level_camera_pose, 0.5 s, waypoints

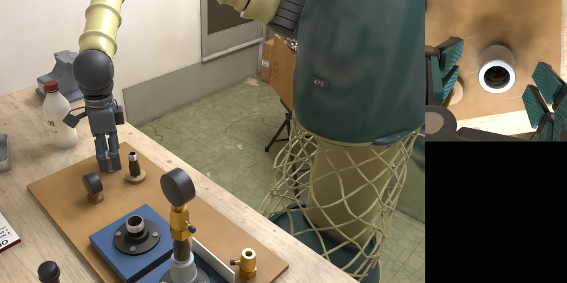R -260 567 773, 0 100 0, -25 0 97, 80. Base. Camera 620, 0 56 83, 100 0 0
R435642443500600500475500597080 B500500500

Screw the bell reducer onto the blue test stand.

R435644443500600500475500597080
